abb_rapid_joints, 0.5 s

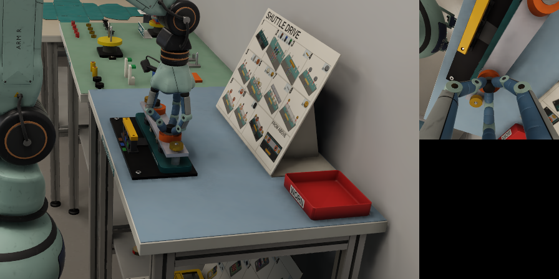R joints -8 -16 127 -1 57 9, 279 44 83, 0 2 -100, 100 -1 0, 13, tips 0 -14 145, 12 7 145, -15 8 145. Torso joints 147. Base. Camera -56 -1230 639, 29 87 -40, 96 -29 8
MoveAbsJ [-8.4,-15.8,127.2,-0.7,57.3,9.2], vmax, fine, tool0;
g_MoveTo 13.4;
Set_thumb [0.0,-13.6,145.0];
Set_index [11.6,6.8,145.0];
Set_middle [-14.9,8.2,144.9];
Set_torso [146.9];
Set_base [0.0,0.0,0.0];

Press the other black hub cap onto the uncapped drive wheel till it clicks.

MoveAbsJ [-8.3,-16.1,126.9,-0.6,58.0,9.0], vmax, fine, tool0;
g_MoveTo 9.4;
Set_thumb [0.0,-14.4,145.2];
Set_index [12.1,7.5,145.2];
Set_middle [-15.6,8.7,145.2];
